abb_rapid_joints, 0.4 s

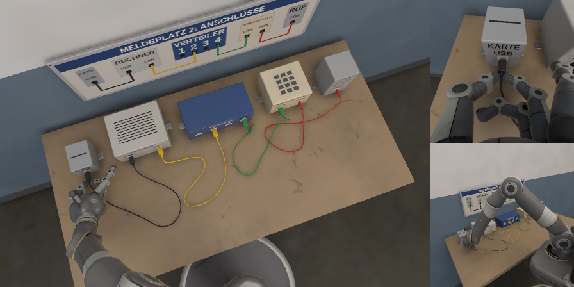R joints -27 39 6 109 89 -43 57, 706 216 869, 74 -19 -64, -25 -97 0, 5, tips 0 -17 176, 30 97 175, 0 11 179, -30 -25 119. Torso joints 693. Base. Camera 346 -74 2025, 20 -14 -97, -56 -83 1
MoveAbsJ [-26.8,38.5,5.6,109.2,88.9,-42.8,56.7], vmax, fine, tool0;
g_MoveTo 4.5;
Set_thumb [0.0,-17.2,176.0];
Set_index [30.3,97.4,175.1];
Set_middle [0.0,10.6,178.5];
Set_ring [-30.3,-25.1,119.4];
Set_torso [693.0];
Set_base [0.0,0.0,0.0];

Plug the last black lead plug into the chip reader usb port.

MoveAbsJ [-26.2,39.1,5.4,108.2,88.7,-42.1,55.8], vmax, fine, tool0;
g_MoveTo 3.9;
Set_thumb [0.0,-16.8,175.8];
Set_index [30.3,96.7,175.4];
Set_middle [0.0,10.6,177.5];
Set_ring [-30.3,-24.8,120.0];
Set_base [0.1,0.0,0.0];
